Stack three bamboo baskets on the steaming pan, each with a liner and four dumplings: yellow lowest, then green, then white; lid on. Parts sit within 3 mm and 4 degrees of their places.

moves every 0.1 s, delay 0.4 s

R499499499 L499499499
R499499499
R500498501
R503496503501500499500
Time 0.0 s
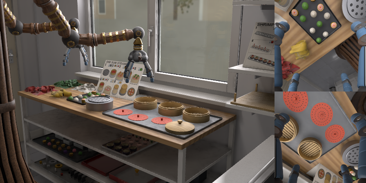C514 R502604749500600500421500562195t500390679i609500679m500609679r391500679e398539734 L385592838500600500579500438196t500610679i610500679m500390679r390500679e281527826

R505493505e506498500
R507491508502500498500e508498499
R509489511503500498500e509496500
R511486513503500497500e511495500
R512484515503500497500e512496499
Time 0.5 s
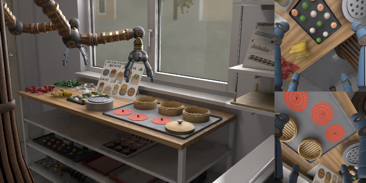C514 R503603750501600501421500562195t500390679i609500679m500609679r391500679e399539734 L385592838500600500579500438196t500610679i610500679m500390679r390500679e281527826

R513482517504499497500e513495499
R513480518504499497500e514495499
R514478520505500496500e515494499
R515477521505499496500e515494498
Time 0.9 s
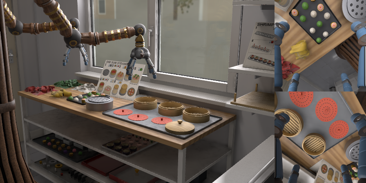C514 R507599754504600503421501562195t500390679i609500679m500609679r391500679e402538734 L385592838500600500579500438196t500610679i610500679m500390679r390500679e281527826

R515476521505499496500e517494497
R514476521505499496500e518494496
R513476522505499496500e518494495
R512476522504499497500e519493495
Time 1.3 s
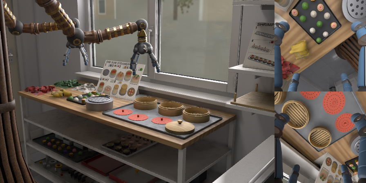C514 R513590763508599509421501561195t500390679i609500679m500609679r391500679e407537733 L385592838500600500579500438196t500610679i610500679m500390679r390500679e281527826

R510476521504498497500e520493494
R509477520504498497500e519493493
R508479519504499497500e519493493
R506481518503499498500e520493492
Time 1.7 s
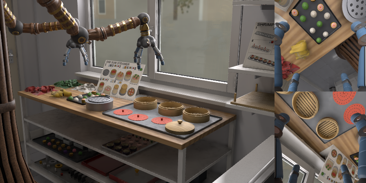C514 R520580773513598515420502560195t500390679i609500679m500609679r391500679e413535731 L385592838500600500579500438196t500610679i610500679m500390679r390500679e281527826

R504483516503498499500e521493491
R503486514e520493490
R502490512501498500500e519493489
R500493510e519493489
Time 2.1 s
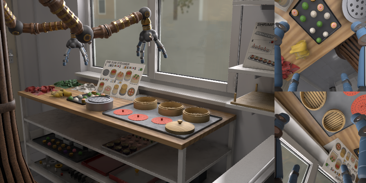C514 R525571783517597519419503558195t500390679i609500679m500609679r391500679e421532728 L385592838500600500579500438196t500610679i610500679m500390679r390500679e281527826

R499497507e518494488
R498499504500499501500e517494488
R497502502499499502500e517493488
R496506499498499502500e517493487
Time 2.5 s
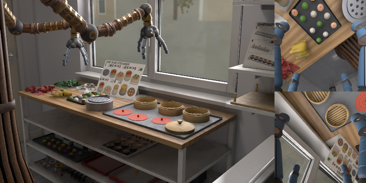C514 R527565790517596521418502556195t500390679i609500679m500609679r391500679e429530723 L385592838500600500579500438196t500610679i610500679m500390679r390500679e281527826

R496508496498500502500e516494487
R496510494498500503500e515494487
R495512492497501504500e515493488
R495514489497501504500e514493488
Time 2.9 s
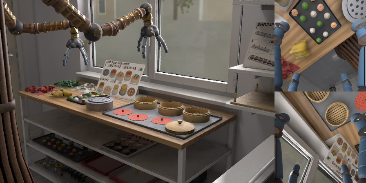C514 R526565793516597520417502555195t500390679i609500679m500609679r391500679e435529717 L385592838500600500579500438196t500610679i610500679m500390679r390500679e281527826

R496516487496501503500e512494488
R496516485496501503500e512495488
R496515484496502504500e511494489
R496515484497502504500e510494490
